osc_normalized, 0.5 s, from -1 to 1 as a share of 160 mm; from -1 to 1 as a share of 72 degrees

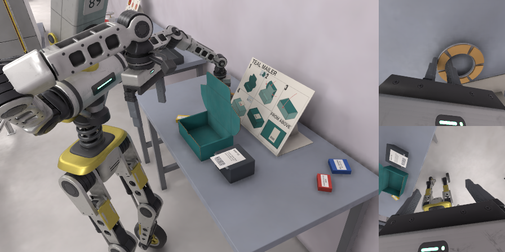R 378 -142 449, 0 0 -100, 0 -100 0, 110. L 266 677 29, -1 0 -100, 97 25 -1, 23. Base. Camera 762 -673 830, -38 73 -56, 91 41 -8

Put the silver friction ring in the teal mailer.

[0.000, 0.000, 0.000, 0.000, 0.000, 0.000, -1.00, -0.003, 0.003, 0.196, 0.000, 0.000, 0.000, 1.00, 0.000, 0.000, 0.000]
